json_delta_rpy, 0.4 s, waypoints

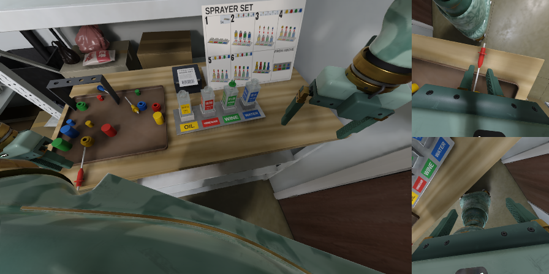R 397 -156 201, -1 0 -100, 0 -100 0, 110. L 146 457 70, -3 -28 -96, -44 87 -24, 28. Base. Head 18 60. Camera 154 21 457, 48 15 -87, 31 -95 0

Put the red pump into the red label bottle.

{"right": {"position": {"x": 0.0, "y": 0.0, "z": -0.1}}, "left": {"position": {"x": -0.9, "y": -12.6, "z": -47.5}, "rotation": {"roll": -0.1, "pitch": -0.9, "yaw": 0.0}}, "base": {"forward": 0.0, "left": 0.1, "turn_left": 0.0}}
